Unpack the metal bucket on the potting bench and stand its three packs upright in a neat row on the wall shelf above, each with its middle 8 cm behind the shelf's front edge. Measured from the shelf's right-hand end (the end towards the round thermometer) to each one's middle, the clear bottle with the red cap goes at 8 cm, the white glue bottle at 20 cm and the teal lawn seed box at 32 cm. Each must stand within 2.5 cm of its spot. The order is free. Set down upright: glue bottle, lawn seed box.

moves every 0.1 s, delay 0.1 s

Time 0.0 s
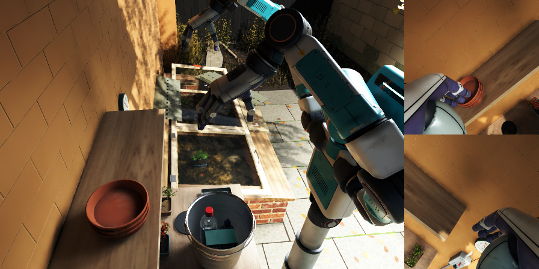C538 R501585485500600500400500492093t515490622i521603619m504605623r487605619l472601598e589582512 L516585376500600500600500508093t515510622i521397619m504395623r487394619l472398598e583581322

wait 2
Re501497504 L500501500e500497497
R501501500e503494507 Le500493494
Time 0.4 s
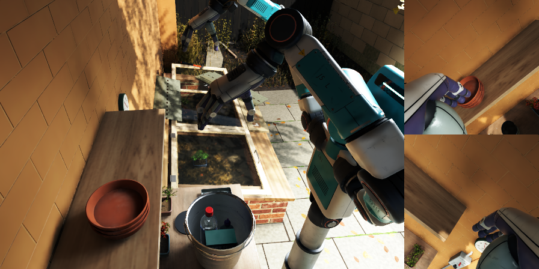C538 R501585485500600500400500492093t515490622i521603619m504605623r487605619l472601598e589582512 L516585376500600500600500508093t515510622i521397619m504395623r487394619l472398598e583581322

Re504491509 L501500500e500491492
R501500500e503491509 Le500490491
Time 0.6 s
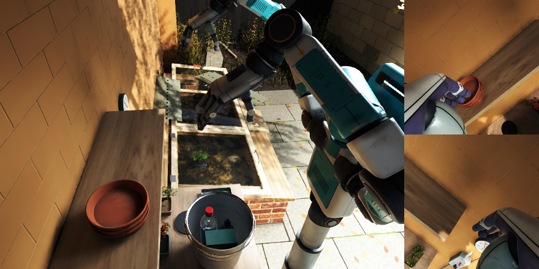C538 R501585485500600500400500492093t515490622i521603619m504605623r487605619l472601598e590579514 L516585376500600500600500508093t515510622i521397619m504395623r487394619l472398598e583578320

Re503490509 Le500489492
R500499500e503491508 Le499490493
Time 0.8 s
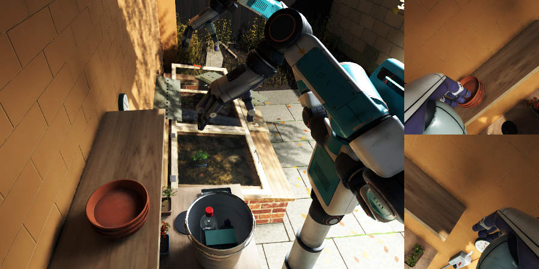C538 R501585485500600500400500492093t515490622i521603619m504605623r487605619l472601598e591577516 L516585376500600500600500508093t515510622i521397619m504395623r487394619l472398598e583576318

Re502493506 L500499500e499492495
Le500495497
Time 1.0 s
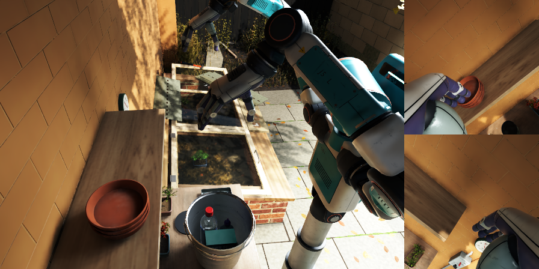C538 R501585485500600500400500492093t515490622i521603619m504605623r487605619l472601598e591575518 L516585376500600500600500508093t515510622i521397619m504395623r487394619l472398598e583574317

hold
hold
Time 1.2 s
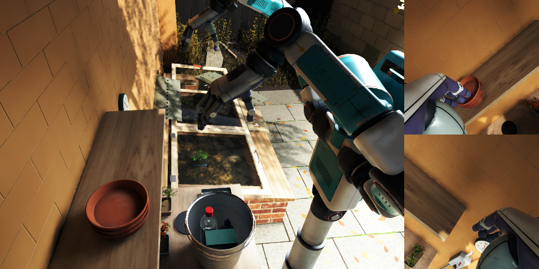C538 R501585485500600500400500492093t515490622i521603619m504605623r487605619l472601598e591575518 L516585376500600500600500508093t515510622i521397619m504395623r487394619l472398598e583573316

hold
Re503496497
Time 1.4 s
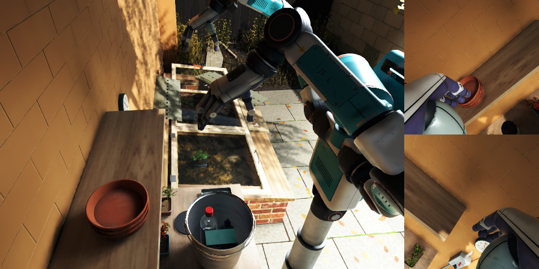C538 R501585485500600500400500492093t515490622i521603619m504605623r487605619l472601598e591575518 L516585376500600500600500508093t515510622i521397619m504395623r487394619l472398598e583573316

Re508491493
Re510488490
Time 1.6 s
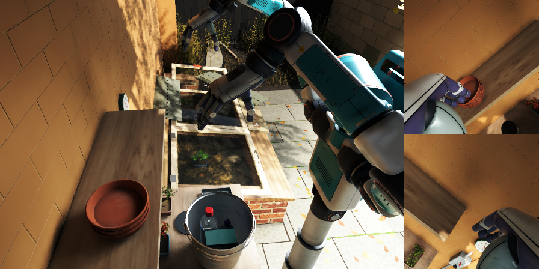C538 R501585485500600500400500492093t515490622i521603619m504605623r487605619l472601598e592574518 L516585376500600500600500508093t515510622i521397619m504395623r487394619l472398598e583573316

Re510488489
R501501500t500501500i500499500m500499500r500499500l500499500e510490492
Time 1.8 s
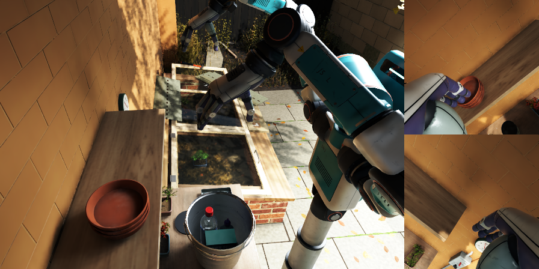C538 R501585485500600500400500492093t515490622i521603619m504605623r487605619l472601598e594572516 L516585376500600500600500508093t515510622i521397619m504395623r487394619l472398598e583573316

R503514502499497502500t500505500i500496501m500495500r500495500l500497502e509504509
R505530504499494505500t500508500i500493502m500492500r500492500l500495503 L500500500
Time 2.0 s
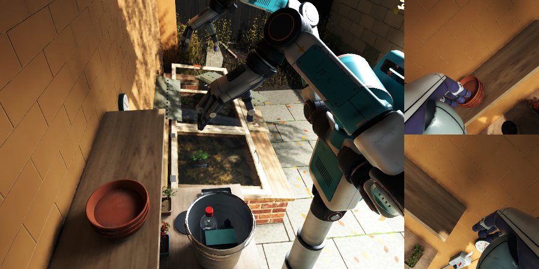C538 R501586485500600500400500491093t515491622i521603619m504605623r487605620l472601599e596569514 L516585376500600500600500508093t515510622i521397619m504395623r487394619l472398598e583573316

R506544507498492506500t500510500i500491503m500490500r500490500l500493504 L500500501
R507549508498490507500m500495500r500494500l501493503 L501499502
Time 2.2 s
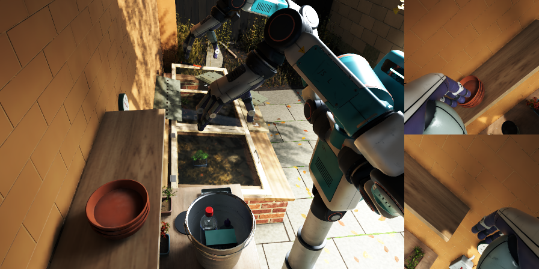C538 R503597486494600498401494484084t515498622i521597621m504597623r488597620l472596601e600577523 L516585376500600500600500508093t515510622i521397619m504395623r487394619l472398598e583573316

R507552506498489507500t500505500i500494501m500495500r500496500l500497501
R507552502497489507500t500504500i500498500m500496500r500497500l500498501
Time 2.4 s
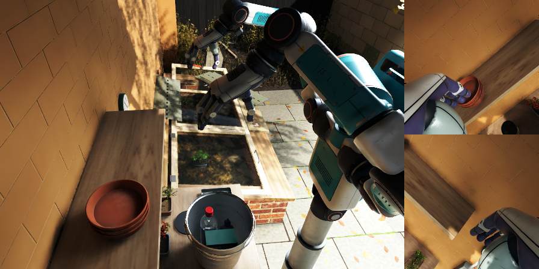C538 R504606487490599497403490478079t515501622i521593622m504595623r488595620l472593603e602582527 L516585376500600500600500508093t515510622i521397619m504395623r487394619l472398598e583573316

R507552499497490507500i500499500m500499500
R507551497498490507500t501515500i500493501m500495500
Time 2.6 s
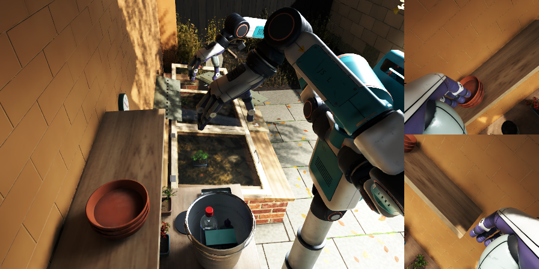C538 R505620487484598493407482469074t515504622i521592622m504592623r488593620l472592603e604600539 L516585376500600500600500508093t515510622i521397619m504395623r487394619l472398598e583573316

R506544494498491506500t500501500i500499501m500499500
R505537493498492505500t500498500m500499500
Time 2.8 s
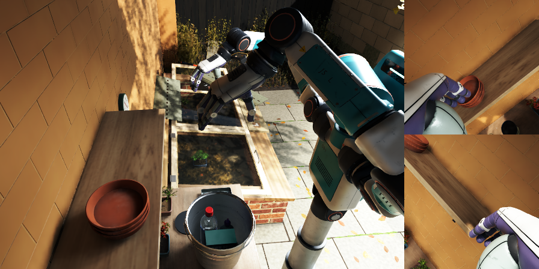C538 R506631486479597490410477462063t515511622i521588623m504590623r488592620l472592603e603613543 L516585376500600500600500508093t515510622i521397619m504395623r487394619l472398598e583573316

R504533492499493504500
R504537488500494504500e479584500
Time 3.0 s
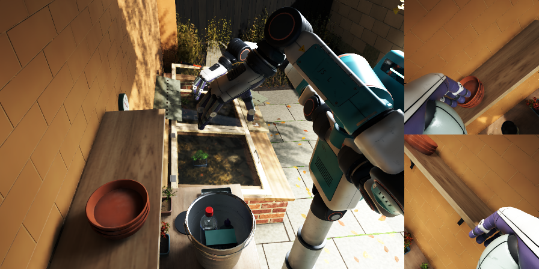C538 R507638484476596487413473458070t515505622i521590623m504591623r488592620l472592603e601629545 L516585376500600500600500508093t515510622i521397619m504395623r487394619l472398598e583573316

R504544483501495504500
R504548478503498502500
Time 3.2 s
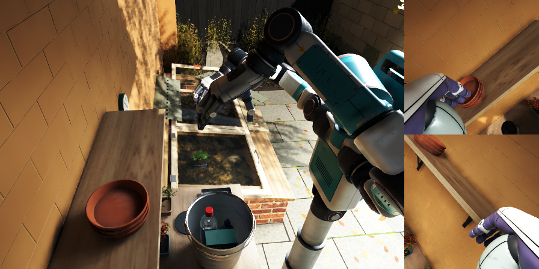C538 R507648480474596487416471454071t515505622i521591623m504591623r488592620l472592603e597648544 L516585376500600500600500508093t515510622i521397619m504395623r487394619l472398598e583574316

R504545472505502501500 L501499499
R504543468506504500500e489510496
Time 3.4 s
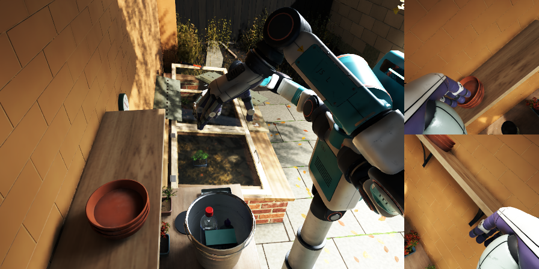C538 R508658475473596491416472454071t515505622i521591623m504591623r488592620l472592603e596650543 L516585376500600500600500508093t515510622i521397619m504395623r487394619l472398598e583574316

R503542466506504500500e476533486
R501539464506504501500e468550475
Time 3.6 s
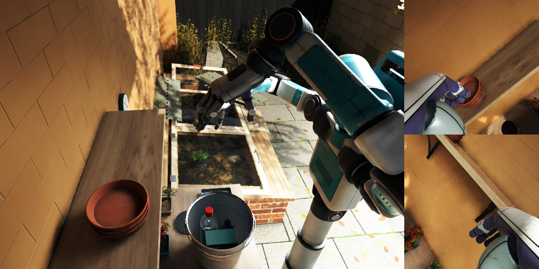C538 R509668467473596496414474456071t515505622i521591623m504591623r488592620l472592603e591657540 L516585376500600500600500508093t515510622i521397619m504395623r487394619l472398598e583573316

R500537462506504501500e466550469
R501535459506504500500
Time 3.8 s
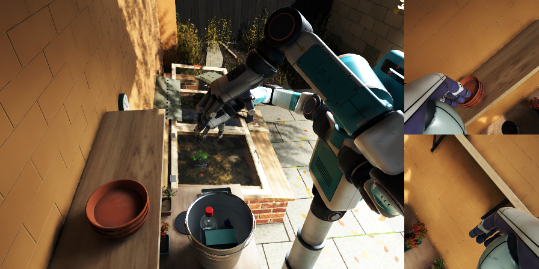C538 R509674461472596500413475457071t515505622i521591623m504591623r488592620l472592603e588663537 L516585376500600500600500508093t515510622i521397619m504395623r487394619l472398598e583573316

R502533457506504500500
R501531456506504501500
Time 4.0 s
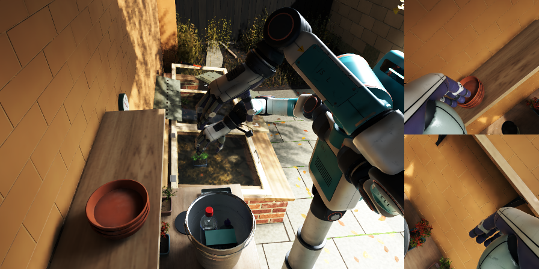C538 R509684450472596507412477459071t515505622i521591623m504591623r488592620l472592603e576678525 L516585376500600500600500508093t515510622i521397619m504395623r487394619l472398598e583573316

R500531457507505501500
R500532457507505500500
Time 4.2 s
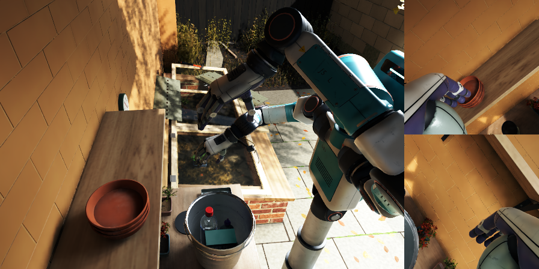C538 R509691440472595513410479461071t515505622i521591623m504591623r488592620l472592603e570686514 L516585376500600500600500508093t515510622i521397619m504395623r487394619l472398598e583573316

R501532457506504500500
R501536463506504501500
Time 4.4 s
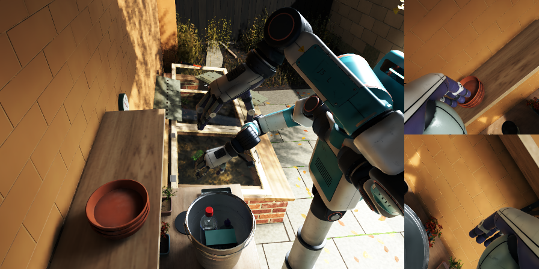C538 R509696433473595517409480463071t515505622i521591623m504591623r488592620l472592603e568690509 L516585376500600500600500508093t515510622i521397619m504395623r487394619l472398598e583573316

R501541471506504501500
R501539482505503500500
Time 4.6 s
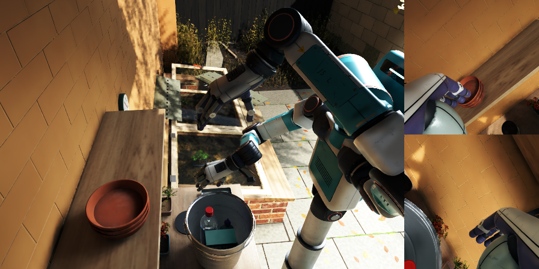C538 R509707424473593524408482466071t515505622i521591623m504591623r488592620l472592603e566697496 L516585376500600500600500508093t515510622i521397619m504395623r487394619l472398598e583573316

R502533493503502500500
R502521499e505503501
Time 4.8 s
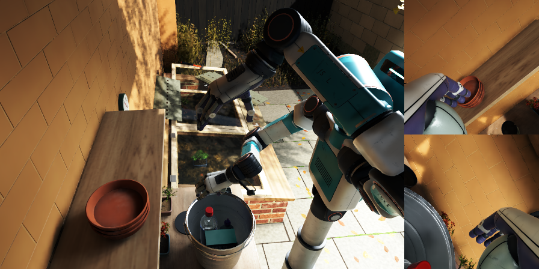C538 R510715423473593527407483467071t515505622i521591623m504591623r488592620l472592603e568700494 L516585376500600500600500508093t515510622i521397619m504395623r487394619l472398598e583573316

Re501499503 L500500501
R498500499 L499500500
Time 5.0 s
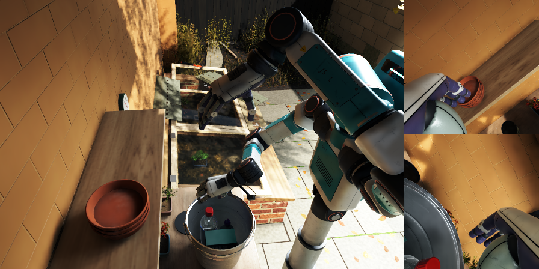C538 R510717423473593527407483467071t515505622i521591623m504591623r488592620l472592603e569700494 L516585376500600500600500508093t515510622i521397619m504395623r487394619l472398598e583573316

L500500499
hold
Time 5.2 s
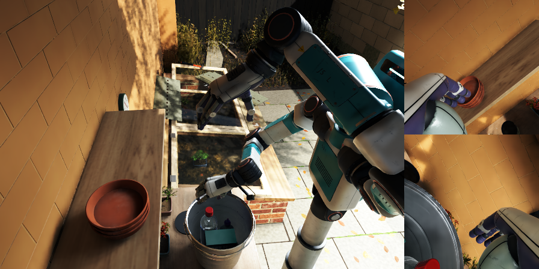C538 R509717422473593527407483467071t515505622i521591623m504591623r488592620l472592603e568700494 L516585376500600500600500508093t515510622i521397619m504395623r487394619l472398598e583573316

R501499501
R501499502
